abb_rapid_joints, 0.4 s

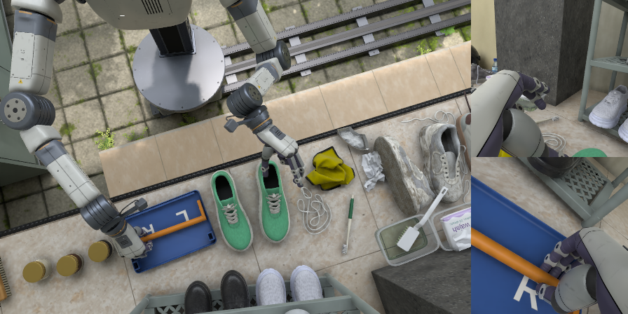R joints 79 18 -83 52 70 -48 24, 767 -85 19, 0 11 -99, 96 26 3, 12, tips 15 33 124, 21 60 125, 4 61 125, -13 60 122, -28 57 109. L joints 28 28 -13 120 -19 -81 83, 630 331 202, 82 0 -58, -33 -82 -47, 79, tips 11 1 125, 21 -103 125, 4 -83 127, -11 -35 70, -20 -37 58. Torso joints 515. Base. Camera 677 201 1066, -13 2 -99, 11 99 0
T_ROB_R: MoveAbsJ [78.9,17.5,-83.2,51.5,70.2,-48.0,24.3], vmax, fine, tool0;
T_ROB_R: g_MoveTo 12.1;
T_ROB_R: Set_thumb [15.1,33.5,123.8];
T_ROB_R: Set_index [21.1,60.4,125.3];
T_ROB_R: Set_middle [3.9,60.7,125.1];
T_ROB_R: Set_ring [-12.5,60.2,121.9];
T_ROB_R: Set_little [-27.6,57.3,109.3];
T_ROB_L: MoveAbsJ [28.2,27.8,-13.2,120.5,-19.0,-81.0,83.5], vmax, fine, tool0;
T_ROB_L: g_MoveTo 78.7;
T_ROB_L: Set_thumb [10.7,0.8,124.7];
T_ROB_L: Set_index [20.8,-102.7,125.2];
T_ROB_L: Set_middle [3.6,-83.2,127.3];
T_ROB_L: Set_ring [-10.8,-34.8,70.1];
T_ROB_L: Set_little [-19.7,-36.6,57.8];
Set_torso [515.0];
Set_base [0.0,0.0,0.0];

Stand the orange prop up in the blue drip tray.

T_ROB_R: MoveAbsJ [78.8,17.4,-83.3,51.2,70.2,-48.0,24.4], vmax, fine, tool0;
T_ROB_R: g_MoveTo 0.0;
T_ROB_R: Set_thumb [17.9,61.3,111.5];
T_ROB_R: Set_index [20.2,44.9,119.2];
T_ROB_R: Set_middle [4.3,52.7,122.0];
T_ROB_R: Set_ring [-11.9,55.1,120.1];
T_ROB_L: MoveAbsJ [28.3,27.7,-13.2,120.4,-19.0,-81.0,83.5], vmax, fine, tool0;
T_ROB_L: g_MoveTo 96.0;
T_ROB_L: Set_thumb [14.7,11.8,122.7];
T_ROB_L: Set_index [20.8,-105.7,123.6];
T_ROB_L: Set_middle [3.6,-106.2,124.9];
T_ROB_L: Set_ring [-13.8,-104.8,122.1];
T_ROB_L: Set_little [-28.0,-97.8,105.5];
